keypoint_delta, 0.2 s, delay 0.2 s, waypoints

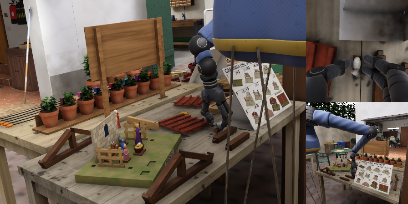R 240 518 1444, 14 98 10, 72 -3 -69, 31, tips 0 -27 176, 15 26 178, -15 26 178. Base. Camera 554, -2 26 96, 100 9 0

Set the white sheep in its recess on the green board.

R500500500503500498497501504t500502500i500497500m500498500 B500500500
